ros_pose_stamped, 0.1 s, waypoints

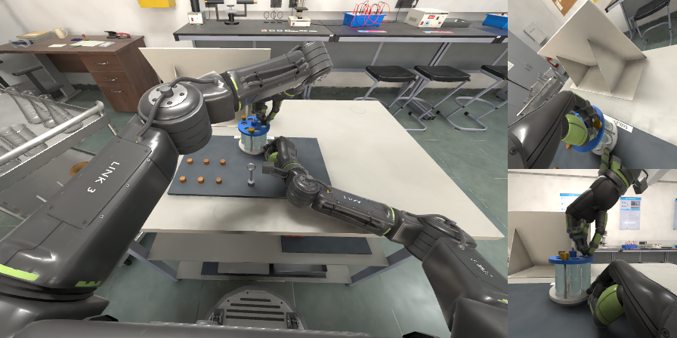R 548 -19 876, 62 54 -57, 78 -32 54, 0, tips 21 44 81, 17 52 126, 6 43 74, -10 41 66, -22 39 60. L 597 -13 962, 5 7 -100, -60 -80 -9, 3, tips 9 -37 124, 24 -59 126, 6 -51 124, -10 -40 64, -21 -39 58. Base. Head 2 48. Camera 94 4 1275, 67 3 -74, 4 -100 0
right_pose: {position: {x: 0.5477, y: -0.0192, z: 0.8758}, orientation: {x: -0.667, y: -0.583, z: -0.464, w: 0.000}}
right_gripper: {position: 0.0000}
right_thumb: {thumb_x: 0.0213, thumb_y: 0.0443, thumb_z: 0.0806}
right_index: {index_x: 0.0165, index_y: 0.0518, index_z: 0.1256}
right_middle: {middle_x: 0.0061, middle_y: 0.0433, middle_z: 0.0740}
right_ring: {ring_x: -0.0099, ring_y: 0.0406, ring_z: 0.0658}
right_little: {little_x: -0.0223, little_y: 0.0386, little_z: 0.0600}
left_pose: {position: {x: 0.5967, y: -0.0129, z: 0.9619}, orientation: {x: -0.948, y: 0.316, z: -0.014, w: 0.044}}
left_gripper: {position: 0.0025}
left_thumb: {thumb_x: 0.0092, thumb_y: -0.0373, thumb_z: 0.1238}
left_index: {index_x: 0.0239, index_y: -0.0586, index_z: 0.1257}
left_middle: {middle_x: 0.0058, middle_y: -0.0511, middle_z: 0.1236}
left_ring: {ring_x: -0.0098, ring_y: -0.0398, ring_z: 0.0640}
left_little: {little_x: -0.0214, little_y: -0.0394, little_z: 0.0579}
base: {forward: 0.0000, left: 0.0000, turn_left: 0.000}
head: {pan: 0.041, tilt: 0.838}

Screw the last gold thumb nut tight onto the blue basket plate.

right_pose: {position: {x: 0.5485, y: -0.0179, z: 0.8698}, orientation: {x: -0.671, y: -0.587, z: -0.453, w: 0.003}}
right_gripper: {position: 0.0003}
right_thumb: {thumb_x: 0.0212, thumb_y: 0.0446, thumb_z: 0.0805}
right_index: {index_x: 0.0165, index_y: 0.0512, index_z: 0.1247}
right_middle: {middle_x: 0.0061, middle_y: 0.0433, middle_z: 0.0739}
right_ring: {ring_x: -0.0100, ring_y: 0.0398, ring_z: 0.0663}
right_little: {little_x: -0.0222, little_y: 0.0387, little_z: 0.0606}
left_pose: {position: {x: 0.5984, y: -0.0136, z: 0.9604}, orientation: {x: -0.919, y: 0.392, z: -0.015, w: 0.038}}
left_gripper: {position: 0.0000}
left_thumb: {thumb_x: 0.0162, thumb_y: -0.0547, thumb_z: 0.1182}
left_index: {index_x: 0.0217, index_y: -0.0481, index_z: 0.1221}
left_middle: {middle_x: 0.0056, middle_y: -0.0476, middle_z: 0.1221}
left_ring: {ring_x: -0.0096, ring_y: -0.0397, ring_z: 0.0628}
left_little: {little_x: -0.0208, little_y: -0.0393, little_z: 0.0567}
base: {forward: -0.0001, left: 0.0001, turn_left: 0.000}
head: {pan: 0.031, tilt: 0.836}
